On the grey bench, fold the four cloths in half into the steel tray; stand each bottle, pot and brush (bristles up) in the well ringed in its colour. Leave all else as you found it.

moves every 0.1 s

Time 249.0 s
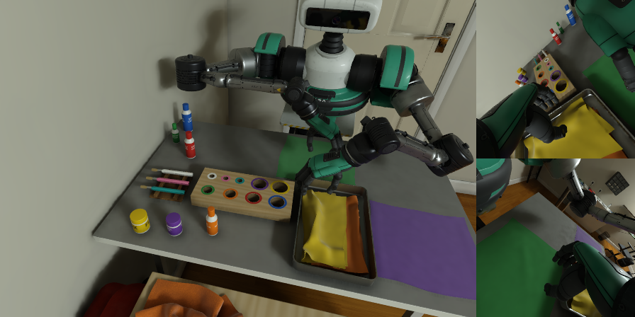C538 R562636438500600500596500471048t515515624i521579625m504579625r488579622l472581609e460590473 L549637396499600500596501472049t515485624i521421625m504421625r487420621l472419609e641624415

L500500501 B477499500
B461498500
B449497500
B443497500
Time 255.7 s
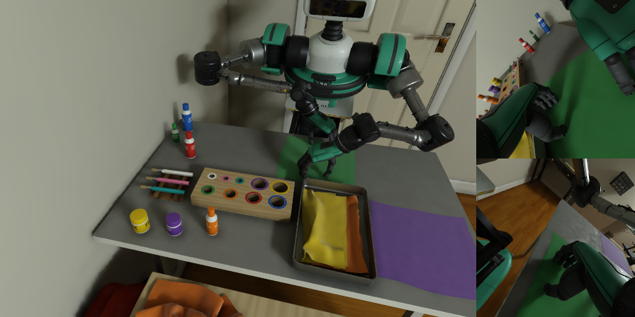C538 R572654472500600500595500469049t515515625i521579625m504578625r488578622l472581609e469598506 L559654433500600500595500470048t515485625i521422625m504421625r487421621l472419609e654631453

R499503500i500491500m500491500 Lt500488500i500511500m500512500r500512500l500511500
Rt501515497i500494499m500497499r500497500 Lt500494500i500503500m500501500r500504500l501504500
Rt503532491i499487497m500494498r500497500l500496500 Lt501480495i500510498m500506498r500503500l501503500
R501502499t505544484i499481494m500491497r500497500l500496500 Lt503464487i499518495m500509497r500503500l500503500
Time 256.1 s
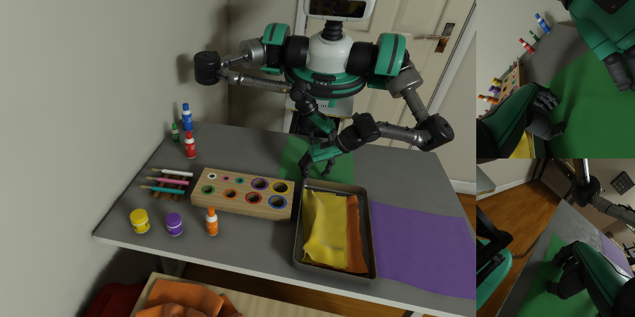C538 R572654472500600500595500469027t515528622i521570624m504571624r488571622l472573609e469599506 L559654433500600500595500470034t515477624i521429625m504427625r487429621l473427610e654631453

Ri499481495m500490498r500496500l500496500 L500503500t504461484i499520494m500512497
R500501500t502517493i500487496m500491498r500494500l500494500 Lt503475489i499516495m500511498r500505500l500505500
R500502501t501509497i500488497r500494500l500494500 L500501500t502488495i500512497m500507499r500506500l500506500
Rt500504500i500490498m500497501r500494500l500494500 L500502500t501494498i500510498m500504500l500506500
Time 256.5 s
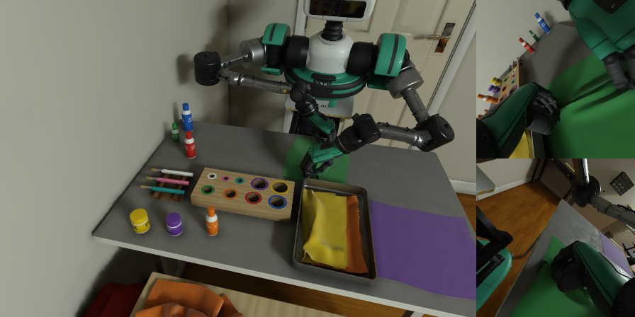C538 R572654472500600500595500469000t517549617i520562623m504561622r488566622l472568610e469599506 L559655433500600500595500470000t517452617i520439623m504437623r487434621l472432610e654632453

Rt499498502i500493499m500499501r500495500l501495500 L500503500t500499501i500507499m500502500r500505500l500505500
Rt499494504i500496500m500500502r500496500l501496500 Lt499503503i500505500m500501501r500504500l500504500
Rt499493504r500496500l500496500 Lt499506504i500503500
Rt499493503i500498500 Lt499507503i500502500r500503500l500503500
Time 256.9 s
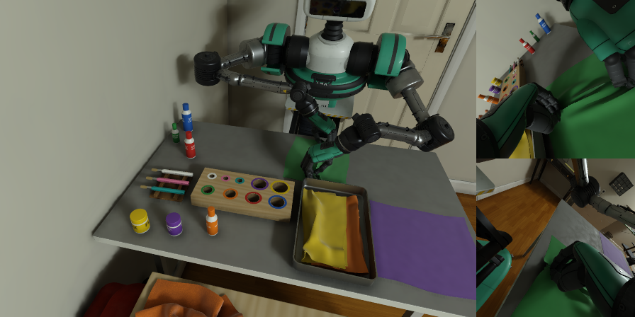C538 R572654472501600500595499469001t516544621i520560624m504560624r488559622l473561610e469599506 L559655433499600500595501470000t516455620i521441624m504439624r487441621l472439610e654632453

Rt500494502i501499500r500497499l500498500 Lt499507503r500503500l500503500
Rt500495502l500498500 L501503500t499507503i500500501m500500501
R499503501t500496502i501500501r500499500 Lt500505502
Rt500496501m500500501 Lr500501500
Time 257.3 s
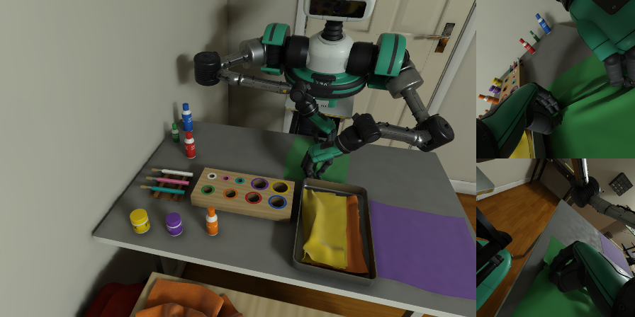C538 R572654472501600500595499469006t516539623i521560624m504560624r488556621l472558610e469599506 L559654433499600500595501470007t515463623i521441625m504440625r487444621l472442610e654632453

Rr500499500 Lm500501500r500502500l500502500
Rl500499500
R499504501
Lt500501500
R499503501 L501503500
R499501501 L501501500
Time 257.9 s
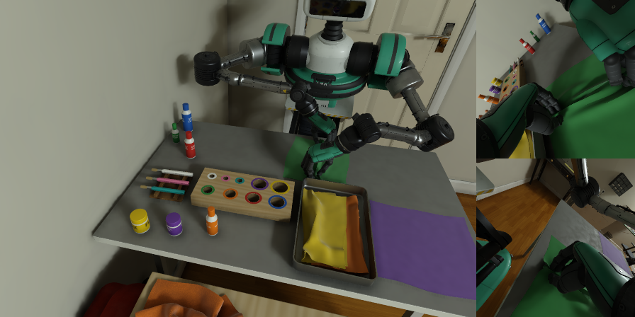C538 R572654472501600500595499469009t516536623i521559625m504560625r488555621l472557610e469599506 L559654433499600500595501470009t516464624i521441625m504440625r487446621l472444610e654632453

R499500501 L501500500
hold
Lt500501501
R500500501
hold
Lt500499500i500501500
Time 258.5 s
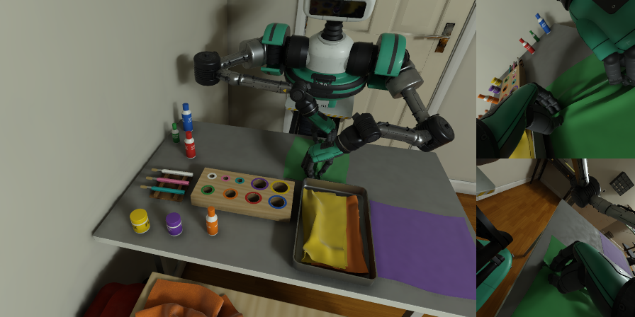C538 R572654472500600500595500469010t515535624i521560625m504560625r488555621l472557610e469599506 L559654433499600500595501470010t515466624i521441625m504440625r487446621l472444610e654631453

Rt501509498i499495499m500497499 Lt501489496i500506498m500503499
Rt502522491i499488495m500494497 Lt502476490i499513495m501507497r500501500
Rt504533483i499481492m500490495 Lt504466483i499519492m501510496l501501500
Rt504531483i499482492m500491496r500499500l500499500 Lt504469482i499519491m501509496
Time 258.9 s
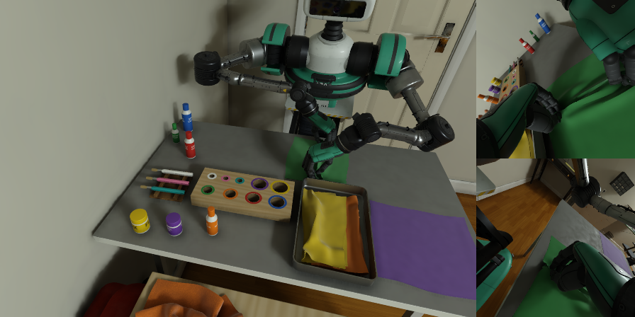C538 R572654472500600500595500469000t516544621i521557624m504557624r488555621l472557610e469598506 L559654433500600500595500469000t516458622i520443625m504443624r487446621l472444610e654631453

Rt504527485
Ri499481492r500498500 Lt505470482i500520491m500509496r500501500l500501500
Rt506523487i501479491m501490496r500498500l500498500 Lt505470483
Rr500498500 Li502521491
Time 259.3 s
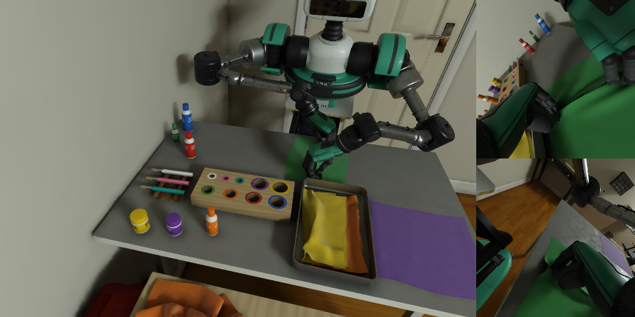C538 R572654472500600500595500469000t513550619i517558625m504557625r488553621l472555610e469598506 L559654433500600500595500469000t513456622i516442625m504444624r487447621l473445610e654631453

Ri502478490m501489495 L499501499r500501500l500501500
Rt507524486r500499500l501499500 Lt506469482i502522491m501509496
Ri501477490m501489495r500499500
Rr500498500l500499500 Lm501510496r500501500l500501500
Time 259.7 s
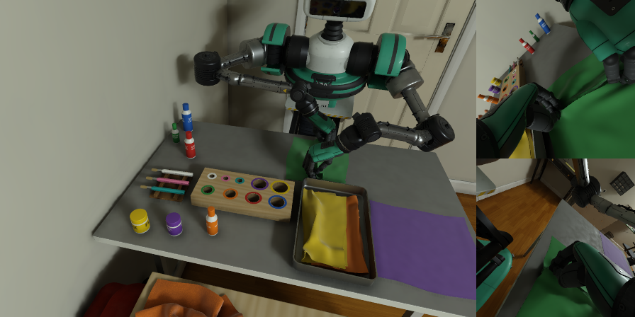C538 R572654472500600500595500469000t515555618i523552623m504554624r488552621l473554610e469599506 L559654433500600500595500469000t515454621i524444625m504444624r487448621l473446610e654631453

Rm501491497l500499500 Lt505471483
Rt500486508i497504503m500500502r500498500l500497500 Lr500501500
Rt500487508i497503503m500498501r500496500l500496500 Lm500511495l500501500
Ri498500502m500496501 Lr500501500
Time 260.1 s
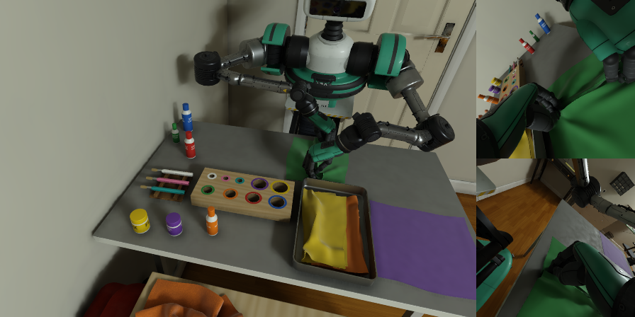C538 R572654472500600500595500469000t514555620i522552625m504553625r488549622l472551610e469599506 L559654433500600500595500469000t515453621i525446625m504444625r487449621l472447610e654631453

Rt501492505i499496500m500494500 L500500500
Rt501493504i499494499m501494499
Rt503505498i498489496m501494497
Rt505522488i496479490m502488493
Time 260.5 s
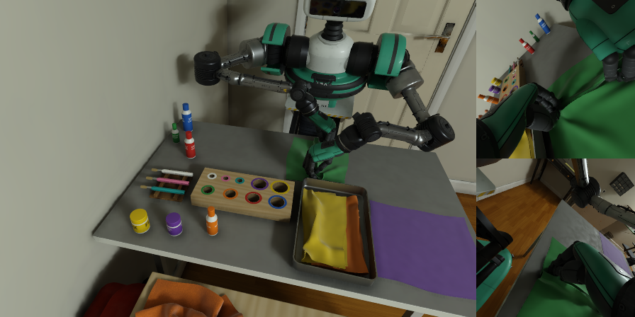C538 R572653472501600500595499469000t514555622i523552626m503552627r488547622l472549610e469598506 L559654433500600500595500469000t514453621i525446625m503444625r487450621l472448610e655631453

Rt506531480i495474487m502485492
hold
Rt506529482
R499500500t506528482m502485492 L499499500
R499497500 L499496500
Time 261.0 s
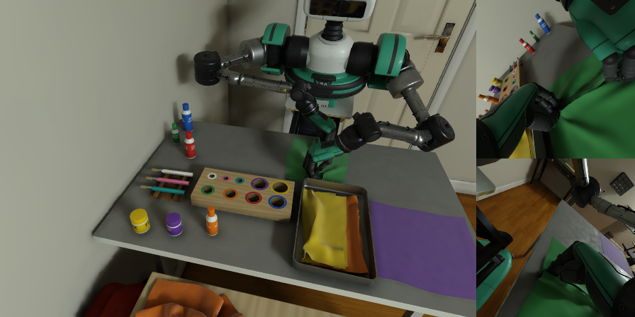C538 R572653472500600500595500469000t514557621i523550625m503550627r488547622l472549610e469598506 L559654433500600500595500469000t514453621i525446625m503444625r487450621l472448610e654631453

R500493500 L500493500
R500489500 L500489500
R501487501 L500487500
R500486500 L500486501
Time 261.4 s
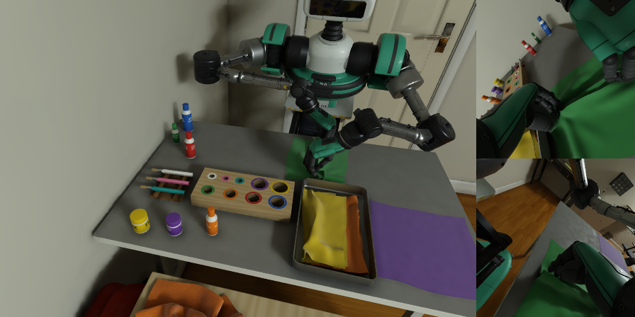C538 R572650472500600500595500469000t514557621i523550625m503550626r488547622l472549610e469597506 L559650433500600500595501470000t514452621i525446625m503444625r487450621l472448610e654630452

R500488500 L500487501
R500490499 L500490500
R500493500 L500493500
Rt501488504i499499499m501500499r500502500l500501500
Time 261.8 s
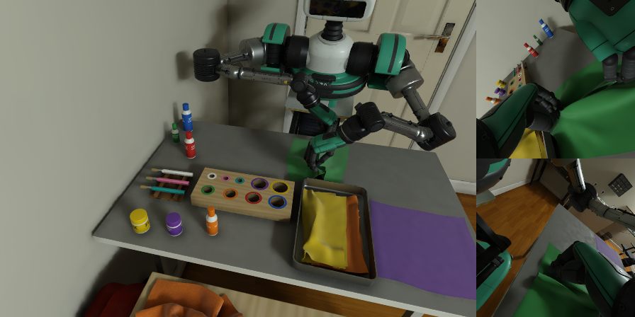C538 R572646472501600500595500469000t514557621i523550625m503549626r488547622l472549610e469595506 L559646433500600500595500469000t514452621i525446625m503444625r487450621l472448610e653629451

Rt501485505i499501499m501501499r500504500l500504500
R500500500t500486504
Ri500500499m500500499
Rt499492502i500497500m500498499
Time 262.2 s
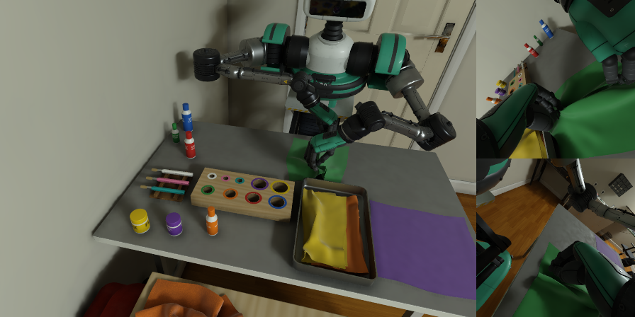C538 R572645472500600500595500469000t514555621i523552625m503552626r488550621l472553610e469595506 L559646433500600500595500469000t514452621i525446625m503444625r487450621l472448610e653629451

Rt499490502i500498500
Ri500499500
Rt498490502
Ri501500501
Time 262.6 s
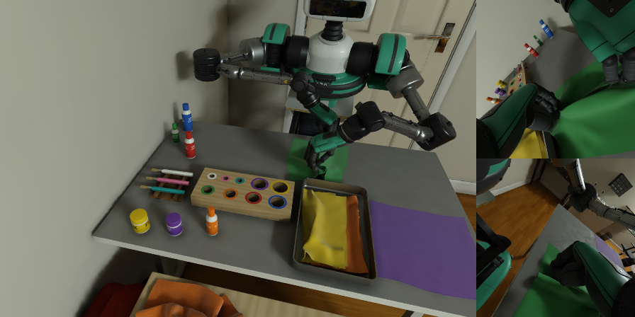C538 R572645472500600500595500469000t514553620i523549625m503550626r488551622l472553610e469595506 L559646433500600500595500469000t514452621i525446625m503444625r487450621l472448610e653629451

Rt498492502i502501501m500499500
R500500500t497489503i502504502m499503500r500503500l500502500
R500501499t497480504i502512503m500511501r500509500l498509500
R500502497500500501500t497471504i501520502m500518501r500513500l499516500
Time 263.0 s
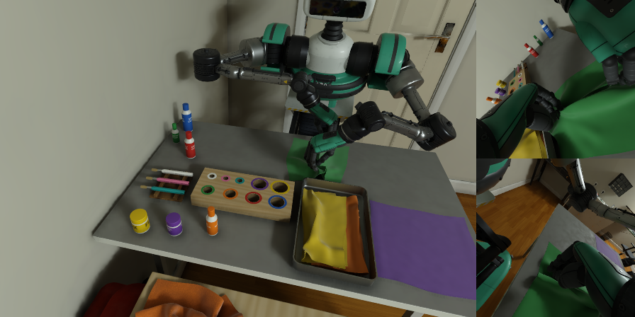C538 R572646472500600500595500469000t513548620i525552626m502553626r488554621l472556610e469595506 L559646433500600500595500469000t514452621i525446625m503444625r487450621l472448610e653629451

R500502496t497473502i500520501m499514500r500515500l501512500
R501503496t500486500i499512499m501511499r500510500l501509500
R501504497t501495500i498505498r500507500l501506499
R500506498t502499501i498501499m501503500
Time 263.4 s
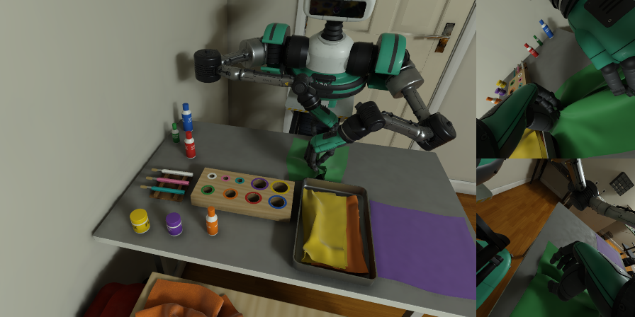C538 R572647470500600500595501469033t511522623i525571627m503570626r488569621l472570609e470596505 L559646433500600500595500469000t514452621i525446625m503444625r487450621l472448610e653629451

R500507499t502501501
R500507500i499500500
R500507500i499499500
R500507500t501501500
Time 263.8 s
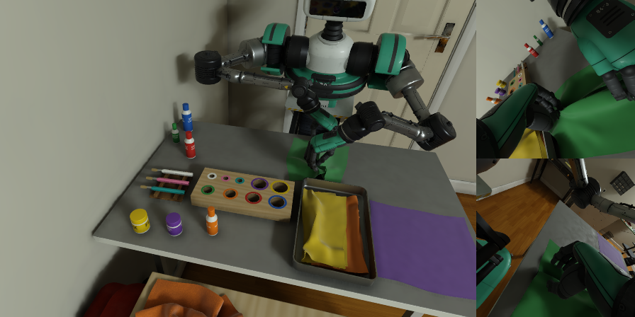C538 R572650470500600500595501469033t513523624i523571626m503570626r488571621l472573609e470597505 L559646433500600500595500469000t514452621i525446625m503444625r487450621l472448610e653629451

R500506500i499499499
R500504501
R500503501t501500501i499500500m501500500
Ri499500500
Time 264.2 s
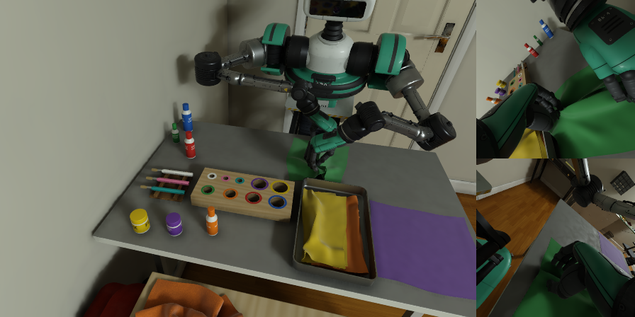C538 R572652470500600500595500469032t514523624i522570625m504570626r488571621l472573609e470598505 L559646433500600500595500469000t514452621i525446625m503444625r487450621l472448610e653629451

hold
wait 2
R500500500
R500502500
hold
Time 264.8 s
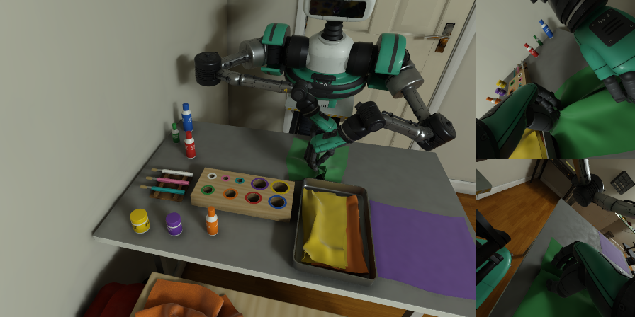C538 R572653470500600500595501469032t514523625i521570625m504570626r488571621l472573609e470599505 L559646433500600500595500469000t514452621i525446625m503444625r487450621l472448610e653629451

R500502500
R500502500
R500503500
R500503500
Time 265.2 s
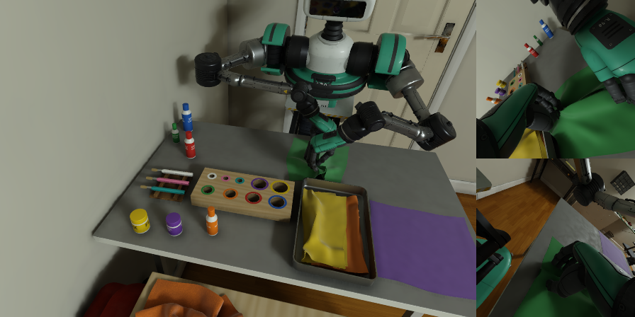C538 R572654470500600500595500469032t514523625i521570625m504570626r488571621l472573609e470599505 L559646433500600500595500469000t514452621i525446625m503444625r487450621l472448610e653629451

R500503501
R500503501
Rt501501500
hold
R500502500t501501499
Ri500501500m499500500
hold
Rt501501500
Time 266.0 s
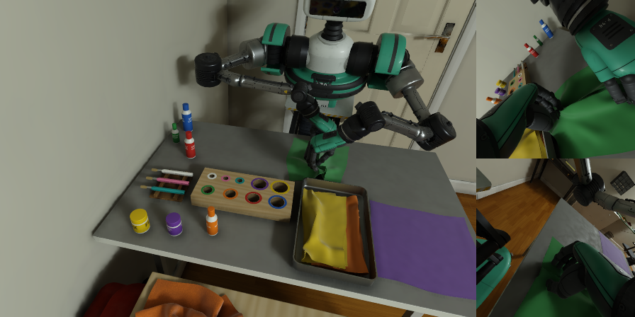C538 R572654470500600500595500469031t515524624i521569625m504570625r488571621l472573609e470599505 L559646433500600500595500469000t514452621i525446625m503444625r487450621l472448610e653629451

Rm500501500
Ri500501500m500499500r500499500l500499500
Rt500505500i500496500m500496500r500495500l500495500
Rt500509500
Rt500504500m500495500r500495500l500495500
R499503501t500505500i500495500m500495500r500495500l500495500
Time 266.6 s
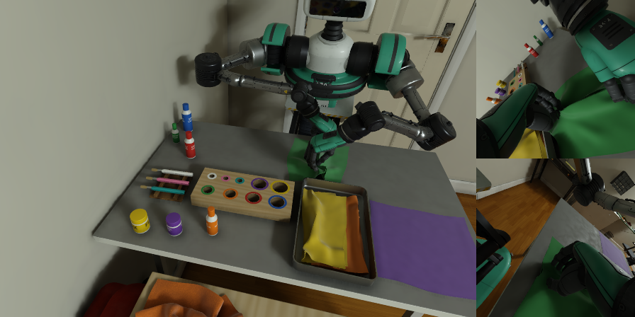C538 R572654470500600500595500469025t515527625i521568626m504565625r488565621l472567609e470599505 L559646433500600500595500469000t514452621i525446625m503444625r487450621l472448610e653629451

Rt500501500i500495500m500495500l500495500
Ri500497500r500497500
R499502500t501513497i500492498m500498499r500496500l500496500
Rt503529490i500484495m501494497
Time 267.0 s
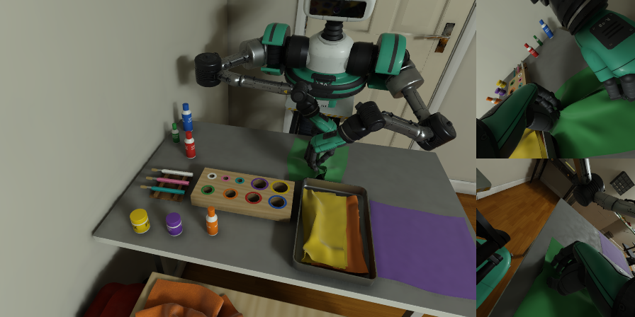C538 R572654470500600500595500469015t515532624i521564625m504560624r488560622l472562609e470599505 L559646433500600500595500469000t514452621i525446625m503444625r487450621l472448610e653629451

Rt505540482i499477492m501491496r500497500
R500502501m500492497r500498500l501498500 Li494519491
Rt503520490i499486495r500498500l501498500
Rt502513494i500487496m500497500r500497500l500497500 Li494519491
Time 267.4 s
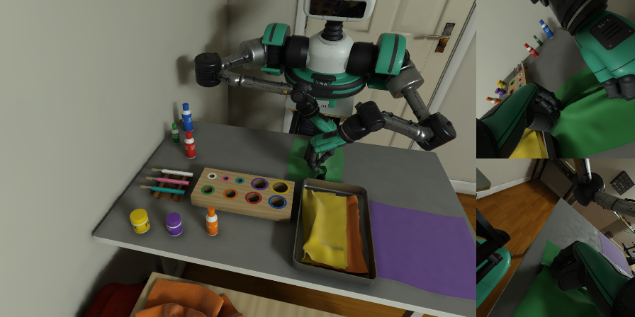C538 R572654469500600500595500469000t516550618i520560624m504553622r488557622l473559609e470599505 L559646433500600500595500469000t515452621i526446625m503444625r487450621l472448610e653629451

Rt501505498i500489497m500500501r500497500l500497500 Lt505472484m502512495
Rt501500501i500492498m500501502r500497500l500497500
Rt500497502i500494498 Li495520491l500501500
Rt500495503i500495499m500501501r500498500l500498500 Lt506472483r500501500
Rt500494503i500497499m500501501 Li496521490
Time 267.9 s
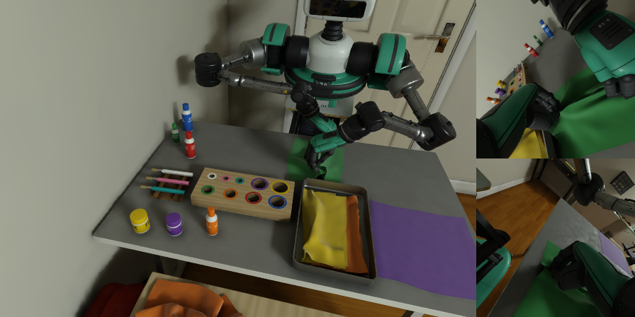C538 R572654469500600500595500469000t515547620i521558625m504554624r488554622l472555609e470599505 L559646433500600500595500469000t514452621i523445626m504443626r487450621l472448610e653629451

R500503501t500493503i500498500m500502501
Ri500499500m500501501r500499500
Rt500494502l500499500
Rt500495502
